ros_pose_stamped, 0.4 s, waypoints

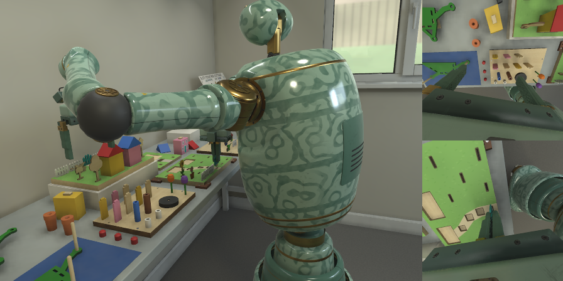R 378 -54 44, 0 0 -100, -97 -26 0, 3. L 404 439 207, 0 0 -100, 0 -100 0, 110. Base. Camera -338 862 420, 61 -75 -25, -79 -62 -5
right_pose: {position: {x: 0.3778, y: -0.0539, z: 0.0442}, orientation: {x: -0.794, y: 0.608, z: 0.000, w: 0.001}}
right_gripper: {position: 0.0026}
left_pose: {position: {x: 0.4039, y: 0.4394, z: 0.2071}, orientation: {x: -1.000, y: 0.000, z: -0.002, w: 0.000}}
left_gripper: {position: 0.1100}
base: {forward: 0.0000, left: 0.0000, turn_left: 0.000}

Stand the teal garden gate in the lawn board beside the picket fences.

right_pose: {position: {x: 0.3784, y: -0.0537, z: 0.0404}, orientation: {x: -0.794, y: 0.608, z: 0.001, w: 0.002}}
right_gripper: {position: 0.0000}
left_pose: {position: {x: 0.4039, y: 0.4393, z: 0.2071}, orientation: {x: -1.000, y: 0.000, z: -0.002, w: 0.000}}
